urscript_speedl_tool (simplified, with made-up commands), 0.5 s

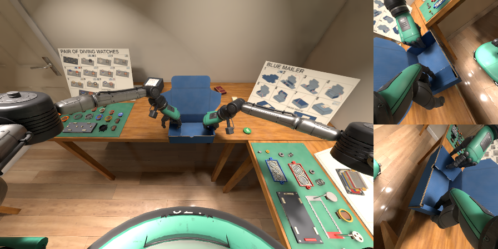R 131 533 432, 18 97 19, -96 14 23, 0, tips 12 33 124, 17 51 121, 6 46 59, -10 43 56, -22 42 51. L -85 506 428, -21 98 0, -97 -21 -9, 35, tips 15 -14 124, 14 -85 125, 7 -43 74, -10 -40 66, -21 -40 59. Base. Head 0 48. Camera 1449, 0 75 66, 100 0 0

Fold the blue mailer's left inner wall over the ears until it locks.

right: speedl(in_tool([0.000, 0.000, 0.000, 0.00, 0.00, 0.00]), a=5)
right: rq_move(255)
right: set_thumb([0.000, 0.000, 0.000])
right: set_index([0.000, 0.000, 0.000])
right: set_middle([0.000, 0.000, 0.000])
right: set_ring([0.000, 0.000, 0.000])
right: set_little([0.000, 0.000, 0.000])
left: speedl(in_tool([0.000, 0.000, 0.000, 0.00, 0.00, 0.00]), a=5)
left: rq_move(173)
left: set_thumb([0.000, 0.000, 0.000])
left: set_index([0.001, 0.012, 0.001])
left: set_middle([0.000, 0.000, 0.000])
left: set_ring([0.000, 0.000, 0.000])
left: set_little([0.000, 0.000, 0.000])
set_base([0.000, 0.000, 0.000])
set_head([0.00, 0.00])
